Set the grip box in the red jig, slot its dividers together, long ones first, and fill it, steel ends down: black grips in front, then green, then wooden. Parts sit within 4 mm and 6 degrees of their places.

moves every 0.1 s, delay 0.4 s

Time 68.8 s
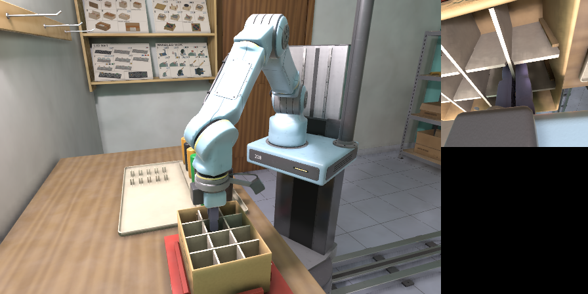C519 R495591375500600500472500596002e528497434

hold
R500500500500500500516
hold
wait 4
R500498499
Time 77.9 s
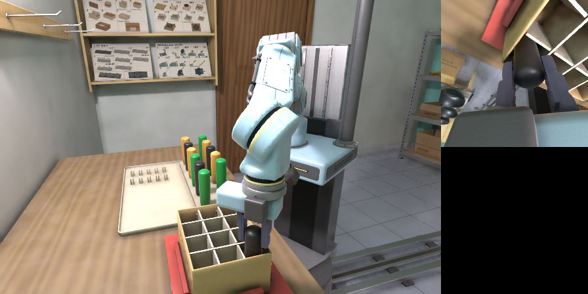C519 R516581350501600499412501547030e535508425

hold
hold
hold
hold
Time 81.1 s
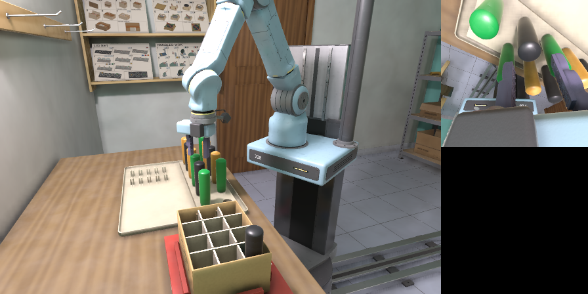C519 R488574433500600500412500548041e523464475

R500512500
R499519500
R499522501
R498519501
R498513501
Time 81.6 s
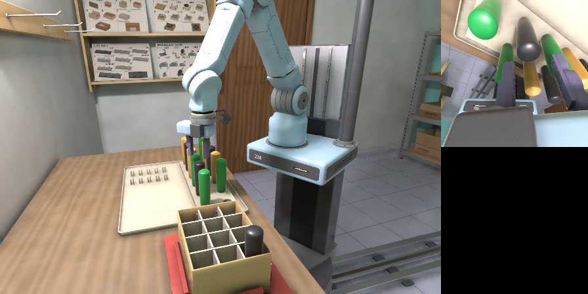C519 R488576433500600500412500548041e522466474

R499507501
hold
hold
hold
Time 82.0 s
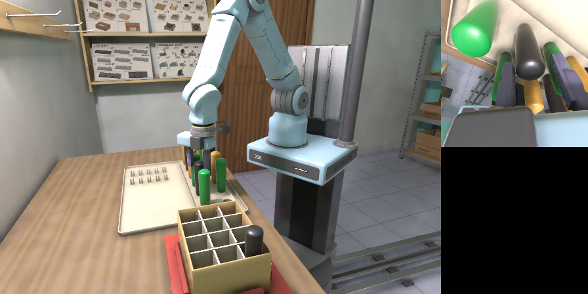C519 R487584433500600500412500548041e519469471

R500500500500500500485
hold
hold
hold
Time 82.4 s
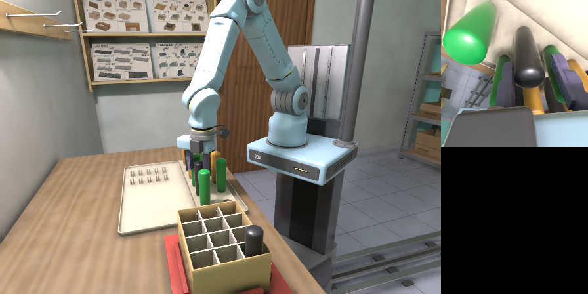C519 R487585433500600500412500548041e518470470

hold
R500500500500500500494
R500496500
R500488500
R500475499
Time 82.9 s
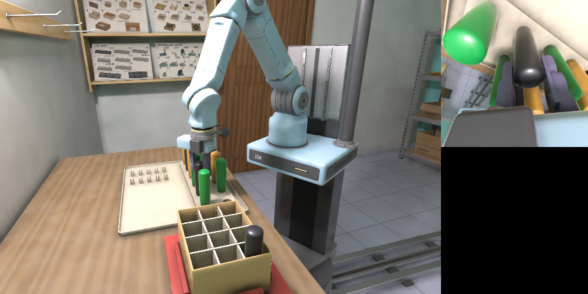C519 R487585433500600500412500548030e518470470

R499460499
R499451500
R500448500
R503450492
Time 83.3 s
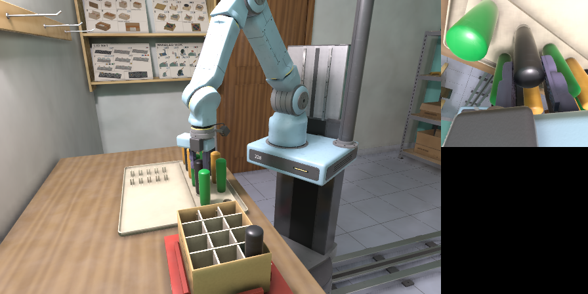C519 R487582433500600500412500548030e520467473

R506453480
R511464467
R514477458
R516487452
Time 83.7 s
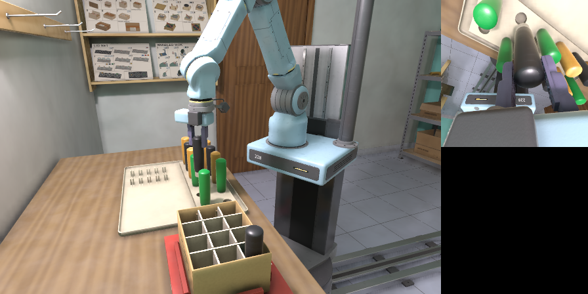C519 R487564433500600500412500548030e527461480

R517495449e495513474
R518500449
R518503449
R518505449
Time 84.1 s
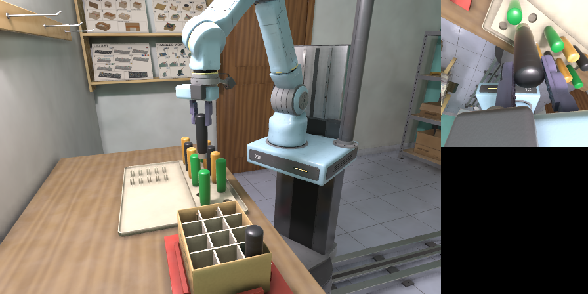C519 R492547418500600500412500548030e533460476

R517506450
R517508451
R517510451
R517513452
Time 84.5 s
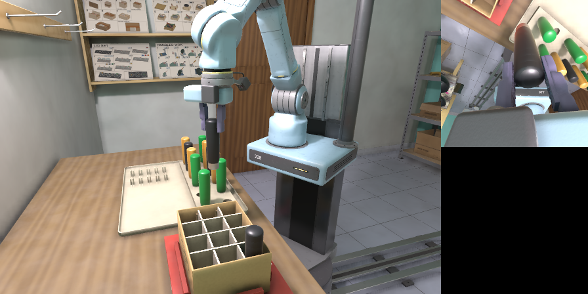C519 R501546396500600500412500548030e531468462

R516517455
R513518465
R507517479
R503512491
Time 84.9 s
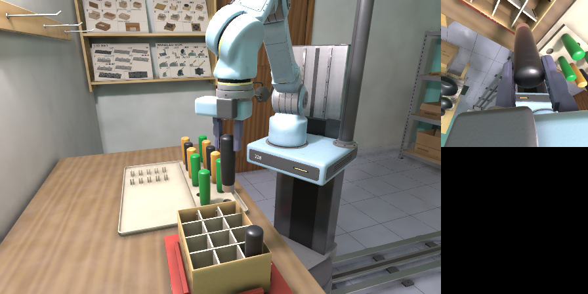C519 R507549376500600500412500548030e532477450

hold
hold
hold
hold
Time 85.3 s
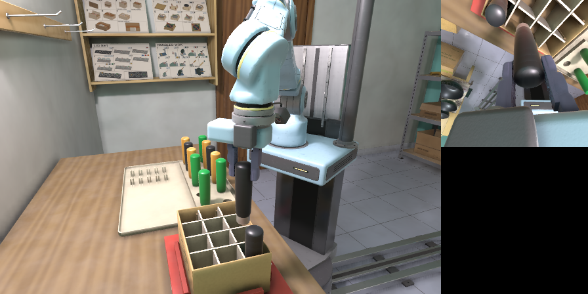C519 R513557361500600500412500548030e534489437

R500506500
R500513501501500499500
R500523501
R499530500
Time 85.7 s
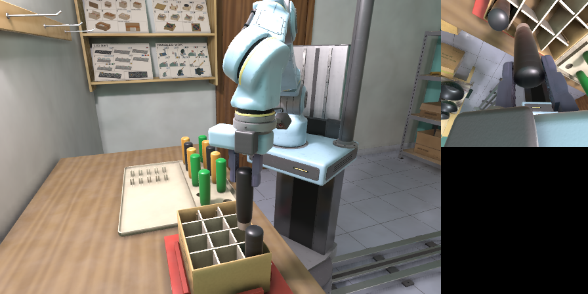C519 R513558360500600500412500548030e534490437

R500532500
R500532500
R500526500
R500519501
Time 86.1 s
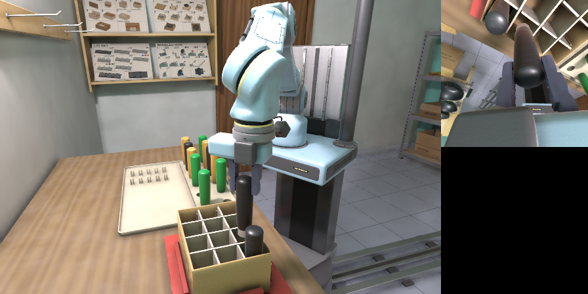C519 R513564361501600501412501548030e533492435

R500512501
R500508500
hold
hold
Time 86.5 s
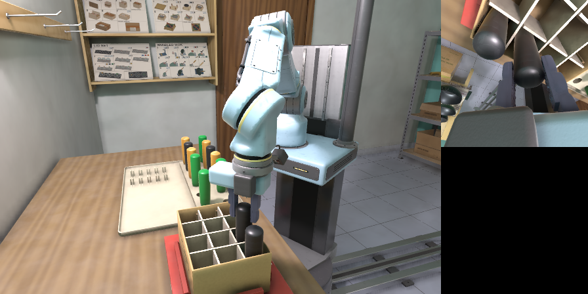C519 R513577360501600501412501548030e532497433

hold
hold
R500501500500500500511
hold
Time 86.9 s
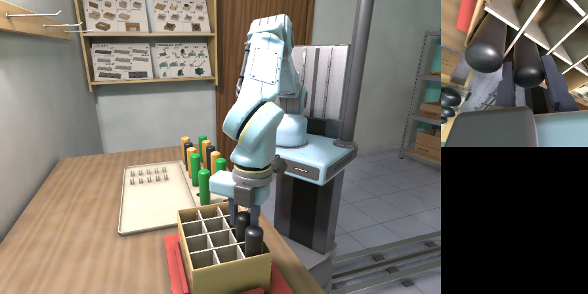C519 R513581361501600500412500548030e531498432

hold
hold
R501496500
R502489499
R502479499
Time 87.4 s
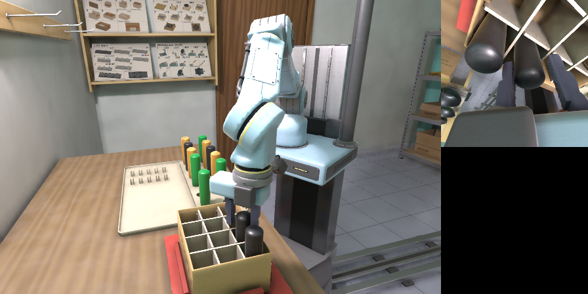C519 R513581361501600500412500548041e531499432

R501468499
R499465507
R497471520
R494480533
